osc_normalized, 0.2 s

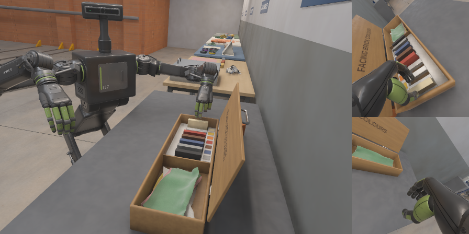R 484 -385 1009, 16 0 -99, 99 0 16, 37, tips 15 21 124, 21 73 126, 4 73 125, -13 73 121, -28 75 110. L 490 239 914, -5 7 -100, -57 82 8, 29, tips 15 -24 124, 24 -68 125, 6 -67 125, -10 -40 61, -22 -39 56. Base. Camera 1188 -615 1357, -65 65 -39, 68 73 7

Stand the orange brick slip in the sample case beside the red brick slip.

[0.000, 0.000, 0.000, 0.000, 0.000, 0.000, 0.23, 0.000, 0.000, 0.000, 0.000, 0.000, 0.000, 0.000, 0.000, 0.000, 0.000, 0.000, 0.000, 0.000, 0.000, 0.000, 0.000, 0.000, 0.000, 0.000, 0.000, 0.000, 0.43, 0.006, -0.007, 0.000, 0.000, 0.000, 0.000, 0.000, 0.000, 0.000, 0.001, 0.000, 0.007, 0.000, -0.001, 0.006, 0.000, 0.000, 0.000]
